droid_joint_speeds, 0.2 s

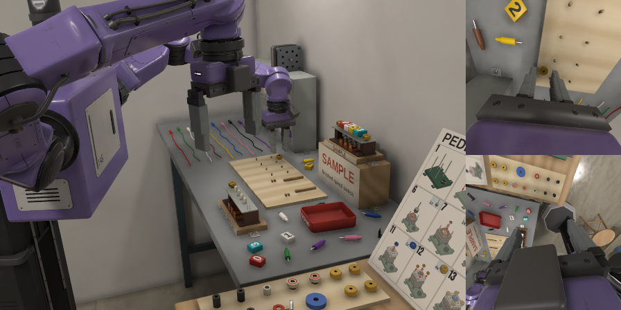R joints 155 54 53 110 87 121 -126, 410 -246 313, 1 0 -100, -76 -65 0, 94. L joints 124 56 36 85 88 81 -80, 538 416 48, 0 0 -100, -96 -29 0, 30. Torso joints 698. Base. Camera 441 -968 545, -3 94 -35, 100 1 -6

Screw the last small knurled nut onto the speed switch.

[0.01, 0.02, 0.00, 0.02, -0.01, 0.01, 0.00, 0.00, -0.11, -0.01, 0.01, 0.00, 0.01, -0.12, 0.07, 0.68, 0.000, 0.000, 0.000, 0.00]
